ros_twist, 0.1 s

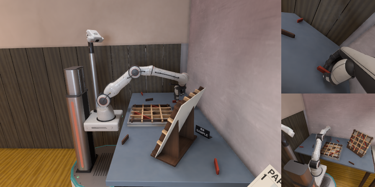R 721 197 30, 0 7 -100, 4 100 7, 13, tips 21 49 177, 34 84 178, 9 84 178, -14 58 94, -30 55 84. Base. Camera 428 -1278 554, -4 96 -29, 100 3 -3

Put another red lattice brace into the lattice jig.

twist: {linear: {x: 0.000, y: 0.000, z: 0.000}, angular: {x: 0.00, y: 0.00, z: 0.00}}
gripper: {position: 0.013}
thumb: {thumb_x: 0.000, thumb_y: 0.000, thumb_z: 0.000}
index: {index_x: 0.000, index_y: 0.000, index_z: 0.000}
middle: {middle_x: 0.000, middle_y: 0.000, middle_z: 0.000}
ring: {ring_x: 0.000, ring_y: 0.000, ring_z: 0.000}
little: {little_x: 0.000, little_y: 0.000, little_z: 0.000}
cmd_vel: {linear: {x: 0.000, y: 0.000}, angular: {z: 0.00}}
